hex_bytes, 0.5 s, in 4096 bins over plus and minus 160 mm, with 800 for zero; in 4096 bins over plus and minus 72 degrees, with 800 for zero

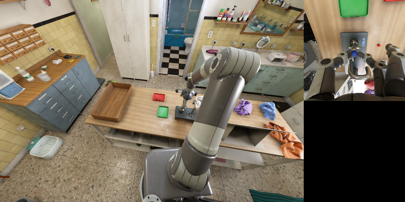R 291 724 569, 0 100 0, 26 0 97, 14, tips 0 -20 176, 30 98 175, 0 17 177, -30 95 176. Base. Camera 925, 0 77 64, 100 0 0

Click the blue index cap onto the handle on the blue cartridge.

7F77F9972800800800FFF8008477E68007EA80280079C7D08008037FD800800800
